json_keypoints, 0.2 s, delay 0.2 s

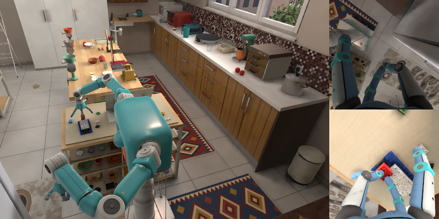R 336 -691 89, 1 -1 -100, -8 100 -2, 7, tips 0 -10 123, 80 0 120, 0 10 123, -87 0 116. L 422 275 312, 0 0 -100, 20 98 0, 0, tips 0 5 122, 87 0 116, 0 -5 122, -86 0 116. Base. Camera 258 969 1202, -31 -77 -56, -94 35 4
{"right": {"points": [335.3, -689.5, 209.0, 337.5, -704.9, 89.3, 335.3, -677.7, 88.8], "thumb": [0.0, -10.3, 123.2], "index": [79.6, 0.0, 119.7], "middle": [0.0, 10.3, 123.3], "ring": [-86.8, 0.0, 116.3]}, "left": {"points": [421.4, 274.1, 432.3, 423.5, 284.4, 312.3, 419.6, 264.8, 312.2], "thumb": [0.0, 5.5, 122.5], "index": [86.6, 0.0, 115.7], "middle": [0.0, -5.0, 121.9], "ring": [-86.0, 0.0, 115.7]}, "base": [0.0, 0.0, 0.000]}

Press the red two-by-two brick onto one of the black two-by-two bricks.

{"right": {"points": [334.9, -692.0, 207.7, 336.6, -703.8, 87.9, 335.2, -683.8, 87.6], "thumb": [0.0, -4.3, 120.2], "index": [80.0, 0.0, 119.5], "middle": [0.0, 1.6, 119.2], "ring": [-87.1, 0.0, 116.1]}, "left": {"points": [421.3, 274.0, 432.3, 423.3, 284.4, 312.4, 419.4, 264.8, 312.3], "thumb": [0.0, 3.3, 120.8], "index": [85.9, 0.0, 115.5], "middle": [0.0, -1.7, 120.2], "ring": [-85.5, 0.0, 116.1]}}
